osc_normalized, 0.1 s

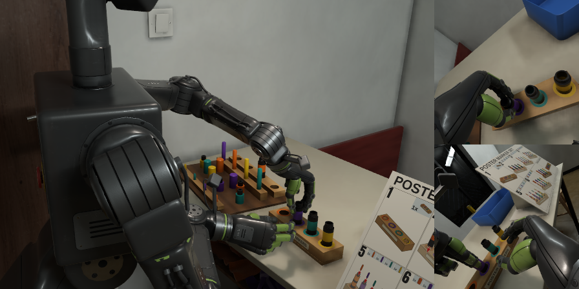R 431 67 849, 88 39 -28, 41 -91 1, 32, tips 15 23 124, 23 70 126, 6 71 125, -10 40 66, -21 39 60. L 523 141 837, -1 -4 -100, -97 -25 1, 16, tips 15 -30 124, 24 -61 126, 6 -61 125, -10 -43 56, -22 -42 51. Base. Camera -63 -747 1405, 35 87 -36, 93 -37 2

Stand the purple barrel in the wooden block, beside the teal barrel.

[0.000, 0.000, 0.000, 0.000, 0.000, 0.000, 0.33, 0.000, 0.000, 0.000, 0.000, 0.000, 0.000, 0.000, 0.000, 0.000, 0.000, 0.000, 0.000, 0.000, 0.000, 0.000, 0.000, 0.000, 0.000, 0.000, 0.000, 0.000, 0.69, -0.001, 0.032, 0.006, 0.006, -0.019, 0.006, -0.001, -0.013, 0.006, 0.000, 0.000, 0.000, 0.000, 0.000, 0.000, 0.000, 0.000, 0.000]
